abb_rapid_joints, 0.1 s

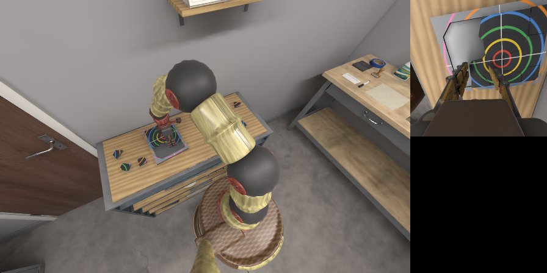R joints -16 14 38 92 0 36 -73, 545 153 55, 0 0 -100, 100 -1 0, 55. Torso joints 274. Base. Camera 39 164 870, 46 -23 -86, -44 -90 0
MoveAbsJ [-16.4,14.4,37.7,92.1,0.2,35.7,-73.1], vmax, fine, tool0;
g_MoveTo 55.3;
Set_torso [274.1];
Set_base [0.0,0.0,0.0];

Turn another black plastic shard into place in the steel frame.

MoveAbsJ [-16.7,13.5,37.2,92.5,0.5,36.7,-73.2], vmax, fine, tool0;
Set_base [0.0,-0.1,0.0];
